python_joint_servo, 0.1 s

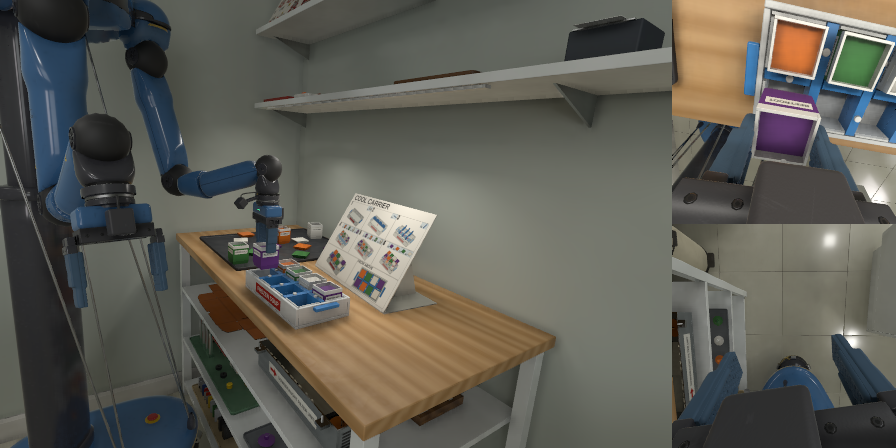R joints 50 -6 128 0 -104 0, 309 -488 1005, 20 -24 -95, -76 -65 0, 94. L joints -25 11 96 0 -108 55, 463 40 933, -1 0 -100, 51 -86 0, 56. Torso joints 780. Base. Camera 563 -1026 1232, 9 97 -20, 99 -8 6
right.servo_j([0.871, -0.106, 2.242, -0.002, -1.822, -0.003])
right.gripper.move(0.094)
left.servo_j([-0.430, 0.201, 1.679, 0.001, -1.885, 0.967])
left.gripper.move(0.056)
torso.move(0.780)
base.move(0.000, 0.000, 0.000)

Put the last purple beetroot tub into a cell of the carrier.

left.servo_j([-0.431, 0.194, 1.633, 0.001, -1.830, 0.968])
left.gripper.move(0.046)
